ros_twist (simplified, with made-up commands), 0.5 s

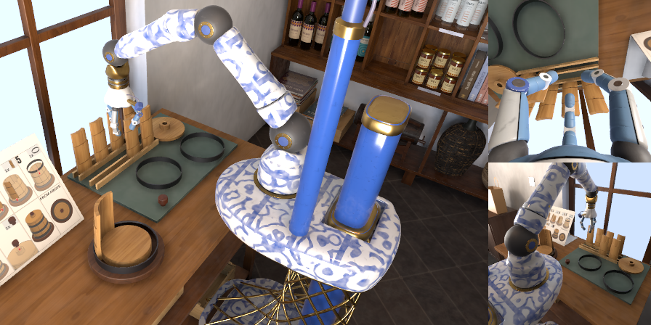R 593 57 223, -1 0 -100, 66 75 -1, 43, tips 0 -30 146, 26 15 146, -25 15 147. Base. Camera -247 978 1049, 32 -73 -61, -88 -47 10

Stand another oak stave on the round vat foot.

twist: {linear: {x: 0.088, y: -0.143, z: -0.007}, angular: {x: -0.01, y: -0.02, z: -1.28}}
gripper: {position: 0.043}
thumb: {thumb_x: 0.000, thumb_y: 0.000, thumb_z: 0.000}
index: {index_x: 0.000, index_y: 0.000, index_z: 0.000}
middle: {middle_x: 0.000, middle_y: 0.000, middle_z: 0.000}
cmd_vel: {linear: {x: 0.000, y: 0.000}, angular: {z: 0.000}}
